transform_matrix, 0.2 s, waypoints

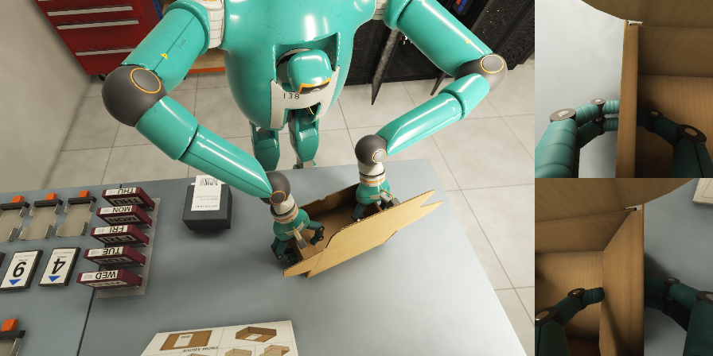R 515 -125 30, 37 24 -90, 19 -97 -17, 46, tips 0 -32 130, 12 30 130, -12 31 131. L 492 94 19, 44 10 -89, 13 -99 -5, 4, tips 0 14 129, 12 -8 130, -12 -7 130. Base. Camera 690 -252 717, -52 12 -85, 27 96 -3
right matrix: 0.908 0.194 0.372 0.515 0.110 -0.966 0.236 -0.125 0.405 -0.173 -0.898 0.030; gripper: 0.046; thumb: 0.000 -0.032 0.130; index: 0.012 0.030 0.130; middle: -0.012 0.031 0.131
left matrix: 0.886 0.130 0.445 0.492 0.094 -0.990 0.102 0.094 0.454 -0.049 -0.890 0.019; gripper: 0.004; thumb: 0.000 0.014 0.129; index: 0.012 -0.008 0.130; middle: -0.012 -0.007 0.130
base: 0.000 0.000 0.000

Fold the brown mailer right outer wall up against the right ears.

right matrix: 0.891 0.201 0.407 0.518 0.108 -0.965 0.239 -0.130 0.441 -0.170 -0.881 0.029; gripper: 0.051; thumb: 0.000 -0.034 0.133; index: 0.012 0.034 0.133; middle: -0.012 0.034 0.134
left matrix: 0.881 0.135 0.453 0.491 0.090 -0.989 0.120 0.094 0.464 -0.065 -0.883 0.009; gripper: 0.000; thumb: 0.000 0.001 0.121; index: 0.012 0.003 0.124; middle: -0.012 0.003 0.124
